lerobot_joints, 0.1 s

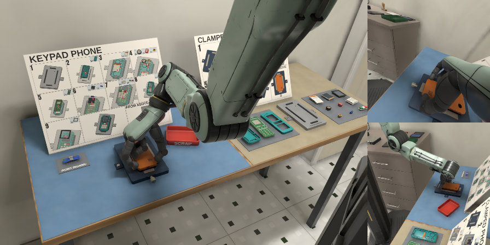R joints 40 15 65 33 -104 -94, 412 -145 33, -30 16 -94, 47 88 0, 30, tips 21 22 135, 21 90 136, 8 54 76, -14 51 68. Torso joints 790. Camera -8 363 682, 41 -69 -60, -83 -56 7
{"j1.pos": 39.8, "j2.pos": 14.6, "j3.pos": 65.0, "j4.pos": 33.5, "j5.pos": -104.2, "j6.pos": -93.6, "grip.pos": 26, "thumb_x.pos": 21.4, "thumb_y.pos": 22.4, "thumb_z.pos": 135.3, "index_x.pos": 21.2, "index_y.pos": 89.6, "index_z.pos": 136.1, "middle_x.pos": 7.8, "middle_y.pos": 54.1, "middle_z.pos": 75.9, "ring_x.pos": -13.5, "ring_y.pos": 51.5, "ring_z.pos": 67.7, "t1.pos": 789.6}

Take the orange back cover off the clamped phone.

{"j1.pos": 39.8, "j2.pos": 14.5, "j3.pos": 65.3, "j4.pos": 33.5, "j5.pos": -104.4, "j6.pos": -93.6, "grip.pos": 13, "thumb_x.pos": 22.6, "thumb_y.pos": 42.5, "thumb_z.pos": 129.3, "index_x.pos": 24.2, "index_y.pos": 71.2, "index_z.pos": 129.3, "middle_x.pos": 7.8, "middle_y.pos": 53.8, "middle_z.pos": 76.3, "ring_x.pos": -13.5, "ring_y.pos": 51.5, "ring_z.pos": 67.7, "t1.pos": 789.6}
